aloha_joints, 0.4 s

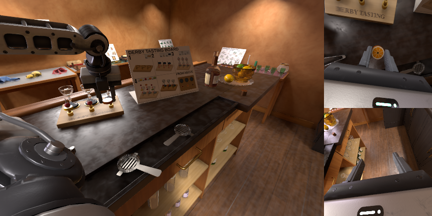R joints 112 64 -91 120 63 -64 -125, 530 -232 247, 84 12 -53, 14 -99 0, 76. L joints 41 126 -41 117 -83 76 71, 268 549 152, 13 32 -94, 92 -40 0, 33. Torso joints 484. Base. Head 48 30. Camera 101 67 382, 58 64 -50, 74 -67 0
[0.710, 2.207, -0.716, 2.038, -1.441, 1.330, 1.238, 0.30, 1.963, 1.121, -1.591, 2.086, 1.093, -1.119, -2.173, 0.69, 0.484, 0.000, 0.000, 0.000, 0.837, 0.523]

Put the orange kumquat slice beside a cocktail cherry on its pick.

[0.722, 2.164, -0.839, 1.706, -1.427, 1.289, 0.957, 0.30, 1.963, 1.121, -1.592, 2.086, 1.092, -1.119, -2.173, 0.69, 0.484, 0.000, 0.000, 0.000, 0.834, 0.523]
